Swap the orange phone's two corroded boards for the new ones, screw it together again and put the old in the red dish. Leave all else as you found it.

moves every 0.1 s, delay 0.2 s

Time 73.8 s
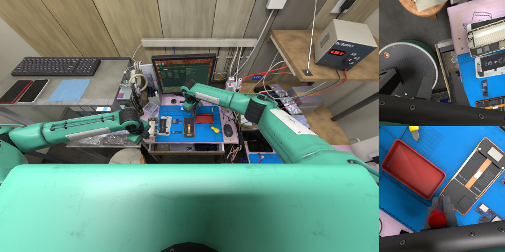C560 R511680377519598490449501414006e574602329 L445663322501600500542500591026e360592287 E500560

R503505498500441499500
R503505498500441498500
R503505498500442498500
R503505498501441498500
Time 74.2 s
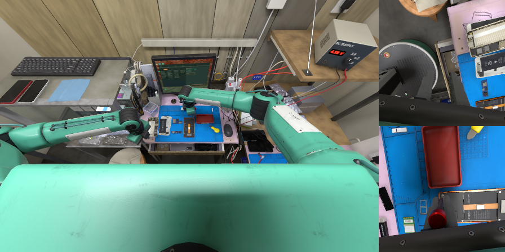C560 R511680376521597510530504405006e580597331 L445663322501600500542500591026e360592287 E500560

R503505498501442498500
R503505498500443498500
R503505498500453498500
R503505498500465498500
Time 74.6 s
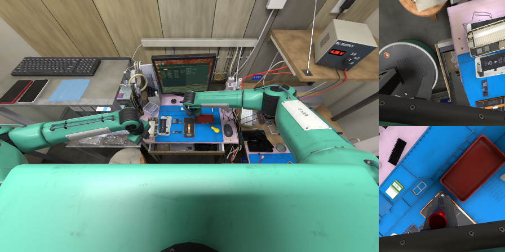C560 R511681376508596525591503459006e589590332 L445663322501600500542500591026e360592287 E500560

R503505498500481498500
hold
R502505498499498499500
hold
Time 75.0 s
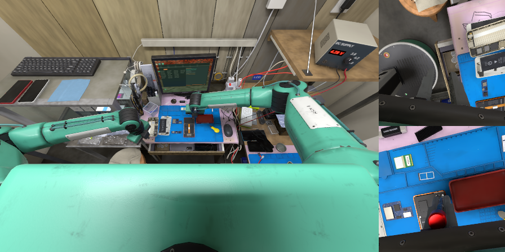C560 R512681376498596528600502500006e592588332 L445663322501600500542500591026e359592287 E500560

hold
R502502499499495499500
R501500499500490499500
R501500498500487499500
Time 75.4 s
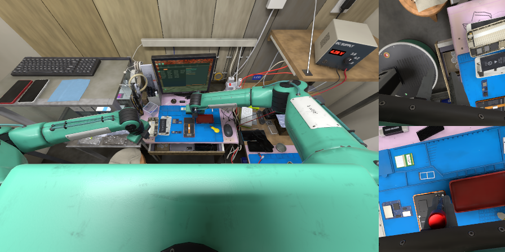C560 R512681376498596528600502501006e592587332 L445663322501600500542500591026e360592287 E500560

R502500497500486499500
R502500496500486499500
R502500496500487499500
R501498496500491500500
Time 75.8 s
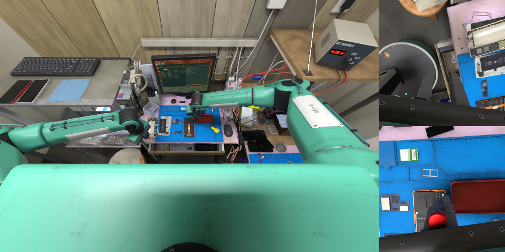C560 R512681375494596527598501519006e594586332 L445663322501600500542500591026e359592287 E500560

R501497496
R501495496
R501494497501502500500
R500495497500511500500
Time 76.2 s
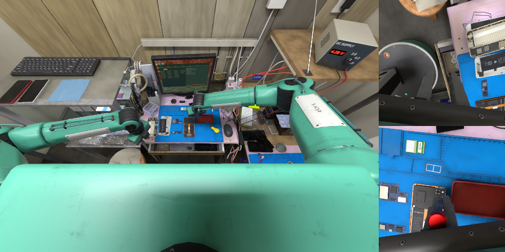C560 R512680373491596526596501529006e595585332 L445663322501600500542500591026e359592287 E500560

R499498496499523500500
R499498495499538500500
R499497493500549501500
R500497491499554501500
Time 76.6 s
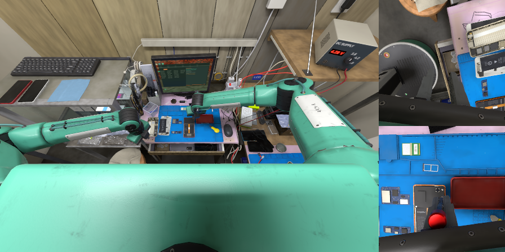C560 R511679372497596527600501506006e593587332 L445663322500600500542500591026e359592287 E500560

R500496489499555501500
R501496488499555501500
R501496487500555501500
R501496486499555502500
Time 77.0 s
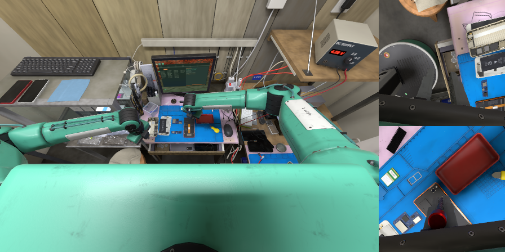C560 R511677369516597520575502433006e586594331 L445663322501600500542500591026e360592287 E500560

R501497484499556502500
R501498484499555501500e494521490
R501499484499554501500
R501500483499555501500
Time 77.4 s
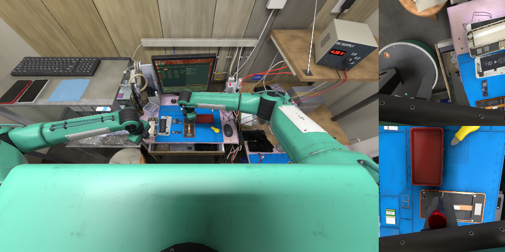C560 R511676363523597503503502400006e583602328 L445663322501600500542500591026e360592287 E500560

R502500484500555501500
R501502484499555501500
R502502484499555502500
R502503485499554502500
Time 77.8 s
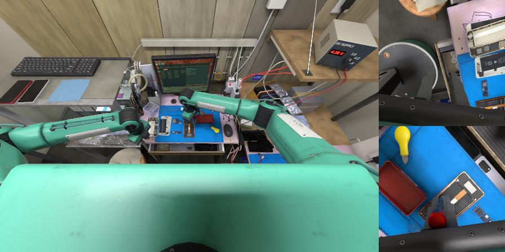C560 R511677356516597485430501429006e585610322 L445663322501600500542500591026e360592287 E500560

R502503486499555501500
R502503487499555501500e517524475
R502503488499555501500e517525472
R501503490499554502500
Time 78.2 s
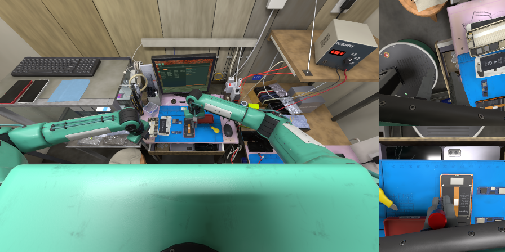C560 R511678350498597477400499502006e593620313 L445663322501600500542500591026e359592287 E500560

R501502492499555502500
R501501494499555501500
R501500496499553501500
R501500497499544501500
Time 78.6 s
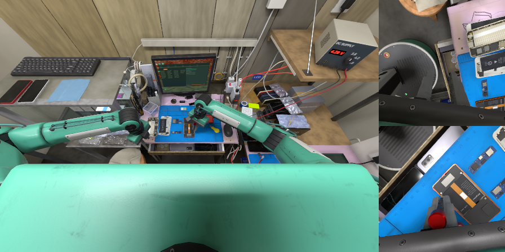C560 R512679347480597486432497574006e600629300 L445663322501600500542500591026e359592287 E500560

R501500498499532501500
R501499499500517501500
R500499500500506500500
R500499500
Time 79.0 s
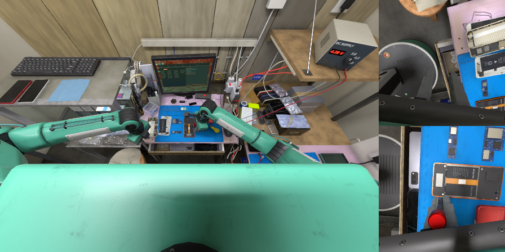C560 R512680346474597498483498599006e601634292 L445663322501600500542500591026e359592287 E500560

hold
hold
R500501499
R500503499
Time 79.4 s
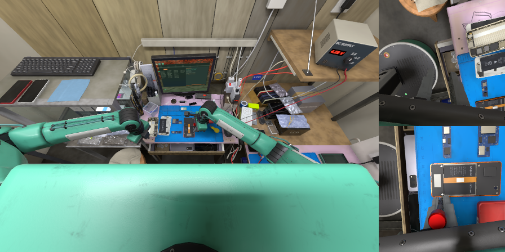C560 R512680346474597498485498599006e601634292 L445663322501600500542500591026e359592287 E500560

R500503498
R501503498
hold
hold
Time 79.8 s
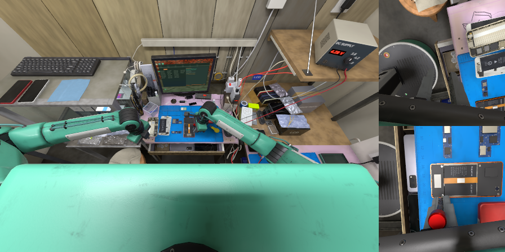C560 R511681346474597499485497599006e601634292 L445663322501600500542500591026e359592287 E500560

R501503499500489500500
R502505499500474500500
R502505499501458499500
R501505499502447498500
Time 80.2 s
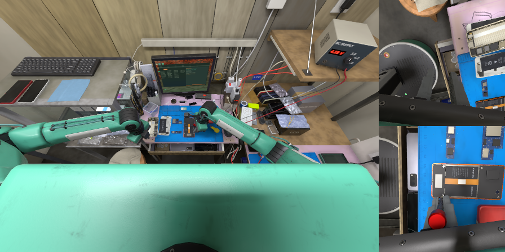C560 R511681346474596494469497595006e601633295 L445663322500600500542500591026e359592287 E500560

R501505499502441497500
R501505499501440497500
R500505499501440498500
R500505499502439498500
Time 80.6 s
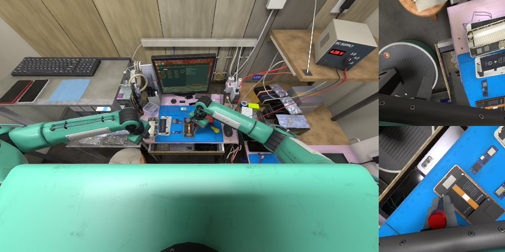C560 R511681346488597479409498542006e597624308 L445663322500600500542500591026e360592287 E500560

R500505498502439499500
R500505498502439499500
R500505498501440499500e485486515
R501505497501439499500
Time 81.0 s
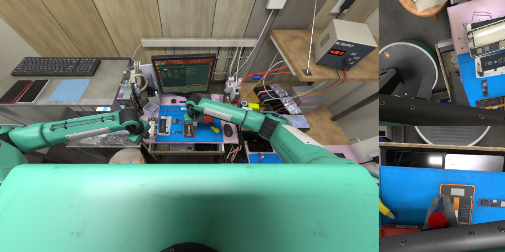C560 R511681347510597480410500457006e589615318 L445663322500600500542500591026e360592287 E500560

R501505497501440499500
R501505497501439499500
R501505497500439499500
R502505497500439499500
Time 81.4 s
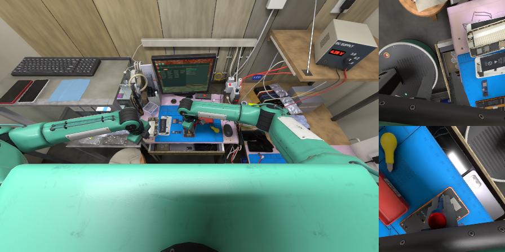C560 R511681347524597497476503403006e586608324 L445663322501600500542500591026e360592287 E500560

R502505497500439499500
R502505497500440498500
R502505497500440498500
R503505497500439498500
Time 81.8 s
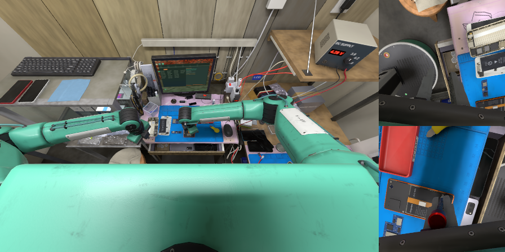C560 R511681346519596518559503420006e588598329 L445663322501600500542500591026e360592287 E500560

R503505497500439498500
R503505498500440498500
R504505498500440498500
R504505498500441498500
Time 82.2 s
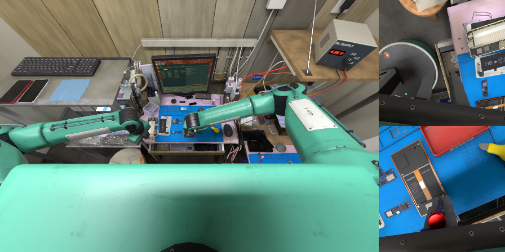C560 R511681346500596529600502494006e595587332 L445663322501600500542500591026e359592287 E500560

R504505498500452498500
R503505499500465498500
R503505499500481498500
hold
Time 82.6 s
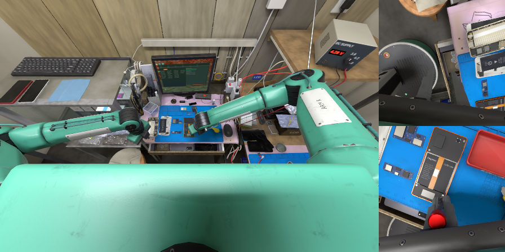C560 R512681346482596523580500560006e599576333 L445663322501600500542500591026e359592287 E500560

hold
hold
R501502499
R500499499499502499500
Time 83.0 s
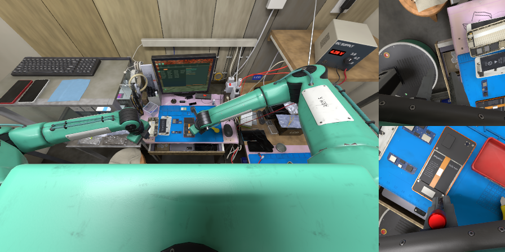C560 R512681346482596522576500565006e599575334 L445663322501600500542500591026e360592287 E500560

R500498499499512500500
R500498499500524500500
R500498499500540501500e495522496
R500499499499551501500
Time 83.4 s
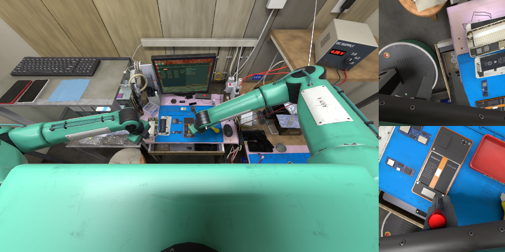C560 R512681346486596524587500550006e598578333 L445663322501600500542500591026e359592287 E500560

R500500500499556501500
R499500500499558502500
R499499500499556502500
R500499499499558501500
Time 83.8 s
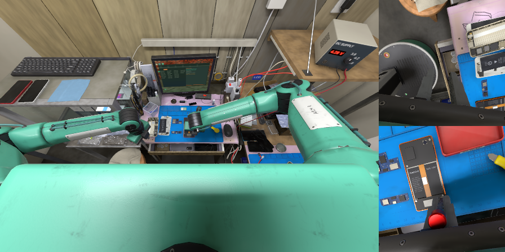C560 R511681346505596526597502474006e593590331 L445663322501600500542500591026e360592287 E500560

R500499499499557501500
R501499500500557501500
R501499500500557502500
R501499500500557502500
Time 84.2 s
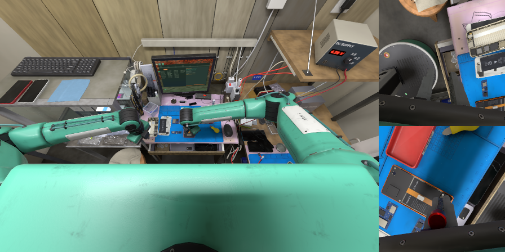C560 R511680346521597513545502411006e588600328 L445663322501600500542500591026e360592287 E500560

R501500500499557502500
R501500500499557501500
R501500500499558501500
R501499500499556501500
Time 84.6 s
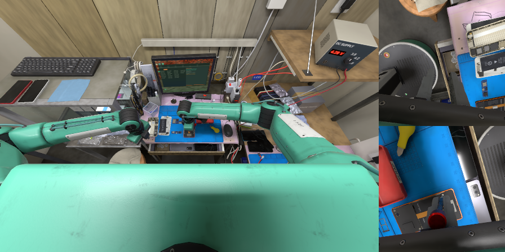C560 R511680346522597493462501407006e586609323 L445663322501600500542500591026e360592287 E500560

R502499499499557502500
R502499499500558502500
R502500499500558501500
R501500499499557501500
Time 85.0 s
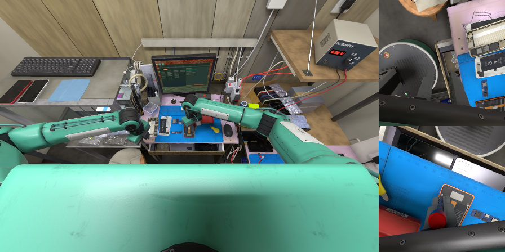C560 R511680346507597479406499466006e590616317 L445663322501600500542500591026e360592287 E500560

R502499499499557502500
R502499499499557502500
R502500498499557501500
R501500498499556501500
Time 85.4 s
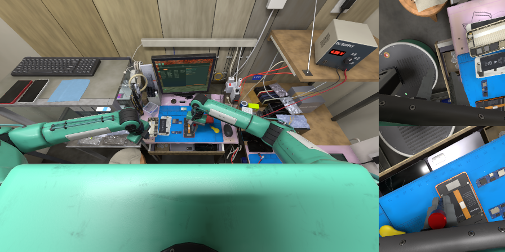C560 R511680346487597480412497547006e597624307 L445663322501600500542500591026e359592287 E500560

R500500498499551502500e507521471
R501501499499543502500
R501502499499531501500
R501502499500520500500
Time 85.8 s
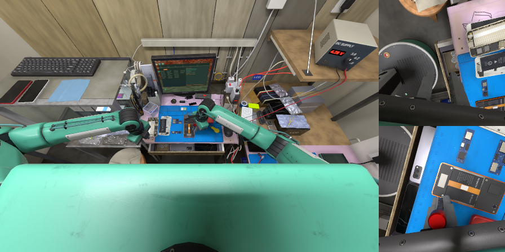C560 R511681346475597494467497594006e601632295 L445663322501600500542500591026e359592287 E500560

R501501499500510500500
hold
hold
hold
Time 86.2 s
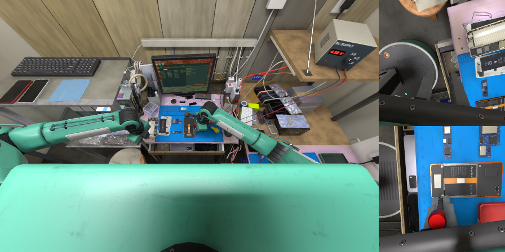C560 R511681346473596499485497599006e602634292 L445663322501600500542500591026e360592287 E500560

R501503498500488499500
R501505498501474499500
R501505498501458498500
R501505499501446498500
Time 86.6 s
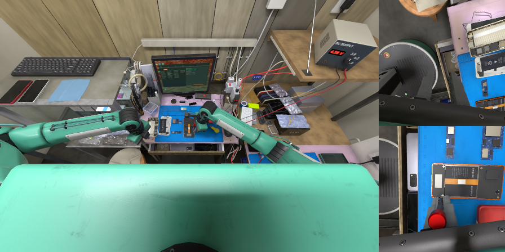C560 R511681346474596495469497595006e601632295 L445663322501600500542500591026e359592287 E500560

R501505499501440497500
R501505499501439497500
R501505498501438498500
R501505498501438498500
